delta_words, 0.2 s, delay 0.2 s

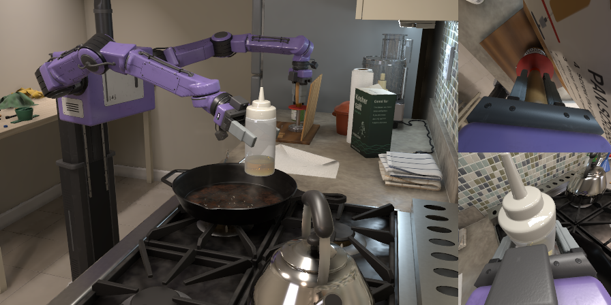R 80 297 1057, 67 37 -64, -69 1 -72, 75. L 287 369 1873, 0 100 0, 50 0 -86, 30. Base. Camera 1428, 0 31 95, 100 0 0

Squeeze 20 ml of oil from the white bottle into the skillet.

R right 1 tipaway 0 close 4 L right 1 down 4 away 1 tipaway 0 close 29
